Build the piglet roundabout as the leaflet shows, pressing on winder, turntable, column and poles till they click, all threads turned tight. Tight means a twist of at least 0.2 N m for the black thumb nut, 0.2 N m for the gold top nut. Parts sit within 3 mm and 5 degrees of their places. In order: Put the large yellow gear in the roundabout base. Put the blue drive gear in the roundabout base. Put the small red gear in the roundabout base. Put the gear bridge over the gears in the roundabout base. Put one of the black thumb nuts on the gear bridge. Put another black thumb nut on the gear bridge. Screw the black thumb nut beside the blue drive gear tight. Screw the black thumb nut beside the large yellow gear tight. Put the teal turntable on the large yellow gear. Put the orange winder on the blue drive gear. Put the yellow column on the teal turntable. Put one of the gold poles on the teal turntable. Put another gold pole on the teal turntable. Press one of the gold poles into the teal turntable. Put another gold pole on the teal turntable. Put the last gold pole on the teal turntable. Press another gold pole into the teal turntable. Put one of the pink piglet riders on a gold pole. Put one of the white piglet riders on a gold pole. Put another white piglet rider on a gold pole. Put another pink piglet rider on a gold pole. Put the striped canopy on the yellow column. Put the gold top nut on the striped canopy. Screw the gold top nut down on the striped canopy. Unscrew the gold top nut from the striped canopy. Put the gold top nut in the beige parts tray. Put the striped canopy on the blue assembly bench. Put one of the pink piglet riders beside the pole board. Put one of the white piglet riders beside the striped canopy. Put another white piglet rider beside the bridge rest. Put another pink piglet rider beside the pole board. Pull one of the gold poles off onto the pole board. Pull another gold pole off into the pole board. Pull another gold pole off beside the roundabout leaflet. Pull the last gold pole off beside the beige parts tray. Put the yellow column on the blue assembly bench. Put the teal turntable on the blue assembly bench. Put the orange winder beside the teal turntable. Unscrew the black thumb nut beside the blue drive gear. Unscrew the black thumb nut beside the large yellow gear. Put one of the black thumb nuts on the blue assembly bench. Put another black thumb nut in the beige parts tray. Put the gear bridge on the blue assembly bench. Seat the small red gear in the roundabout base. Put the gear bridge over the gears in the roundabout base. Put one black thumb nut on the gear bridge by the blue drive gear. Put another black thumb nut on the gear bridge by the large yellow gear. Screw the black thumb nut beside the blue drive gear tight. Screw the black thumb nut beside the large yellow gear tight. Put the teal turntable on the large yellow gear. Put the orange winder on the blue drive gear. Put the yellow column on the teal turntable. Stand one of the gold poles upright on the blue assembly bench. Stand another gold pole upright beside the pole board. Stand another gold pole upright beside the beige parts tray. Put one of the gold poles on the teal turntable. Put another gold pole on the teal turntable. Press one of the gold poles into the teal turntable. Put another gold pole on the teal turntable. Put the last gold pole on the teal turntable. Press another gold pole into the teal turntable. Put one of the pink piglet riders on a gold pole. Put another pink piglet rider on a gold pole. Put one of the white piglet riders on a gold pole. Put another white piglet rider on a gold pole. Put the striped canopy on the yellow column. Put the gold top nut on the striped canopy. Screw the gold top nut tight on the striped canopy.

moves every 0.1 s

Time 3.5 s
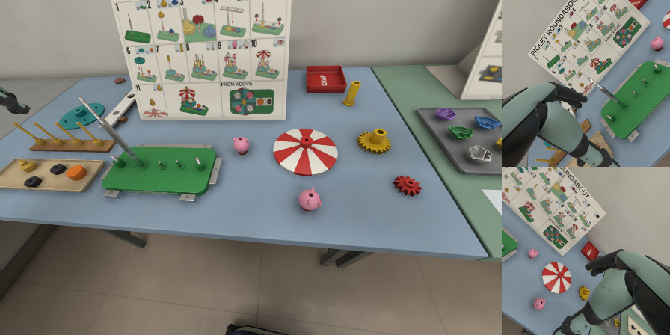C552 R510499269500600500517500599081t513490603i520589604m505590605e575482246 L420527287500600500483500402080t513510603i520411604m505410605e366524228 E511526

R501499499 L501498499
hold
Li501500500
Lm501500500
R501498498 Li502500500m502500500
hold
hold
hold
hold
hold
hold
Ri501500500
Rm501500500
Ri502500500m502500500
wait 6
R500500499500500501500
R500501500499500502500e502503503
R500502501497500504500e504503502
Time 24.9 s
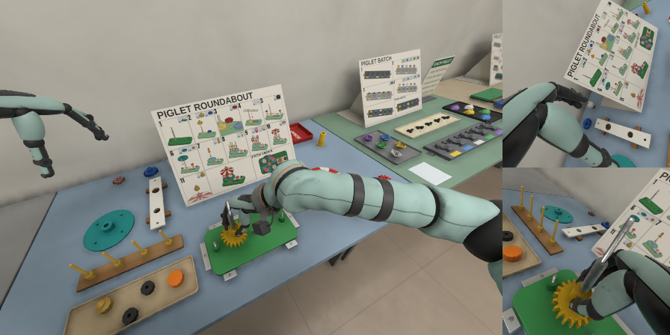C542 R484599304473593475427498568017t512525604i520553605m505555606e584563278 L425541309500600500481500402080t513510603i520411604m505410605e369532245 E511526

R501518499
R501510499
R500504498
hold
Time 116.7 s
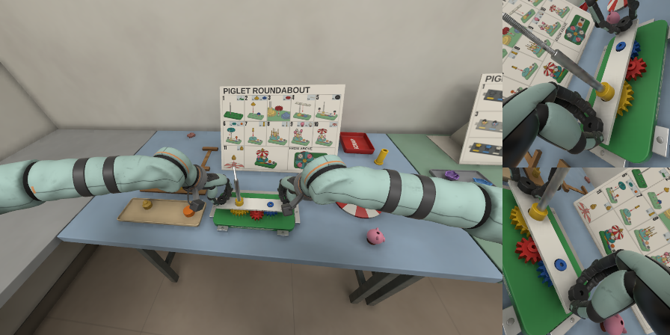C542 R520603326500600499478501598020t511523604i520555605m505555605e594557274 L473603331498600500426498433019t512476604i520444605m505444605e389545286 E511526

R500498499500547500500 L500498500500546499500
R499497499501528499500 L501498500500528498500
L501498499
hold
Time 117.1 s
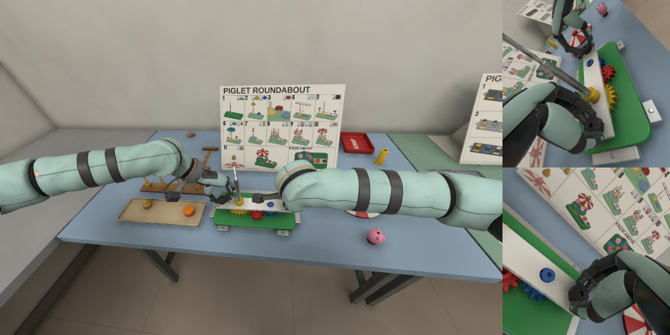C542 R520603326499600501522500598019t511523604i520555605m505555605e586553278 L473603331500600500404500470019t513477604i520445605m505445605e390546286 E511526

hold
R500498499500497500500t504509498i499496499m500496499 L501498498500497500500t500491498i499504499m500503499
R500498499500491500500t501503500i500499500m500499500 L501498498500492500500t500497500i500501500m500501500
R500498499499475500500t500499500i500501500m500501500 L500498499500475501500t500501500i500499500m500499500
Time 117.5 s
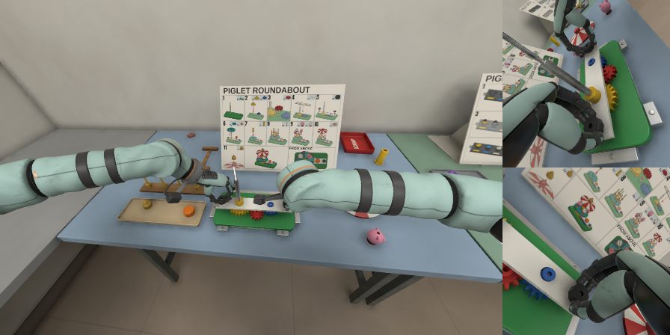C542 R520603326499600501516499599020t511522604i520555605m505555605e587554278 L473603331500600500406500465020t512477604i520445605m505444605e389546286 E511526

R500498499499458500500t499499500i500501500m500501500 L500499499500458501500t501501500i500498500m500499500
R500498498500450500500t500498500i500502500m500502500 L501499498500451501500t501502500i500498500m500498500
R501499499500448500500t500498500i500503500m500502500 L501498499501448500500t501503500i500498500m500498500
R501499500500448501500t500497500i500503500m500503500 L500498500501447500500i500498500m500498500
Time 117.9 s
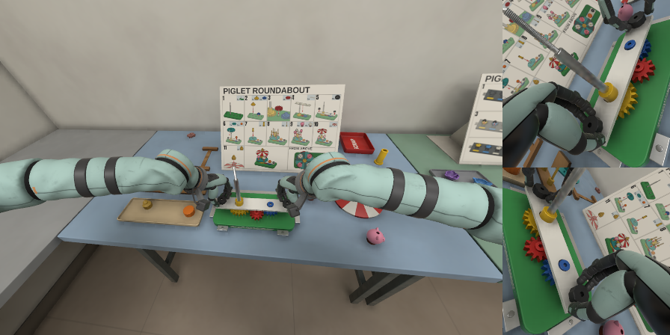C542 R519603326501600499448501586025t511520604i520557605m505558605e597559272 L473603331499600499451498413025t513479604i520442605m505441605e392544288 E511526

R501498500500448501500t500498500 L500498499501447500500m500499499e533497524
R501498500500448501500t501499500i500502500m500502500 L501498499501448501500
R500498499500449501500 L501497499501450502500t499501500i500499500m500499500
R500499498500467502500m501501500 L501497499501468502500
